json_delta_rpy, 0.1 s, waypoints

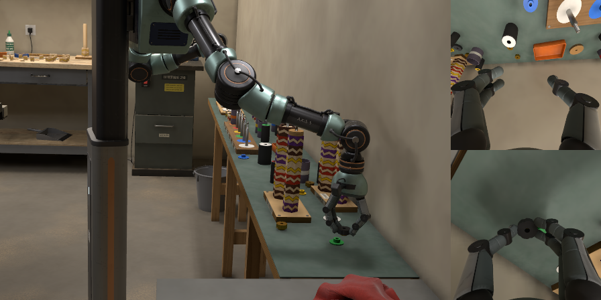R 397 -632 60, 0 0 -100, -61 80 0, 24, tips 0 -21 145, 12 21 146, -12 21 146. L 461 258 251, 53 -23 -82, 38 92 -1, 73, tips 0 45 145, 12 -44 147, -12 -45 146. Base. Camera -338 -1867 594, 31 92 -24, 95 -30 5

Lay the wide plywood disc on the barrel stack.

{"right": {"position": {"x": 29.2, "y": 68.0, "z": 52.7}, "rotation": {"roll": 0.5, "pitch": 0.5, "yaw": 10.0}, "grip": 0.08, "thumb": {"thumb_x": 0.0, "thumb_y": 9.9, "thumb_z": -2.9}, "index": {"index_x": 0.0, "index_y": -8.0, "index_z": -2.0}, "middle": {"middle_x": 0.0, "middle_y": -9.0, "middle_z": -3.0}}, "left": {"position": {"x": -0.6, "y": 0.0, "z": 0.2}, "rotation": {"roll": 0.7, "pitch": 0.0, "yaw": 0.5}, "thumb": {"thumb_x": 0.0, "thumb_y": 0.8, "thumb_z": 0.0}, "index": {"index_x": 0.0, "index_y": 0.2, "index_z": -0.1}, "middle": {"middle_x": 0.0, "middle_y": -0.9, "middle_z": -0.1}}, "base": {"forward": -0.3, "left": -0.4, "turn_left": 0.0}}
